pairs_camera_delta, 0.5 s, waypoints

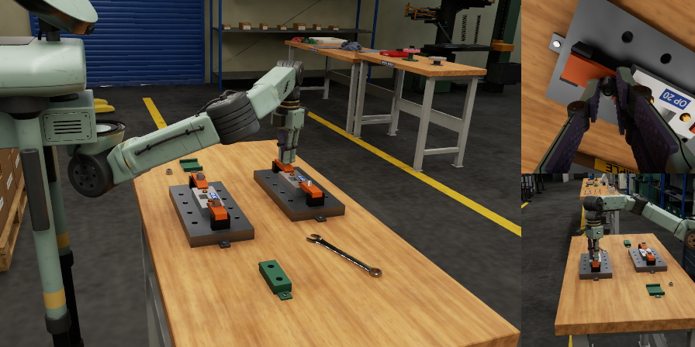R 74 -50 1416, -3 93 35, 72 27 -64, 16. Base. Camera 540, 3 -94 -35

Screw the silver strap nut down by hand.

rotation rx=-1.1 ry=+32.4 rz=+12.3 grip=-16 | base forward=+0 left=+0 turn_left=+0.0
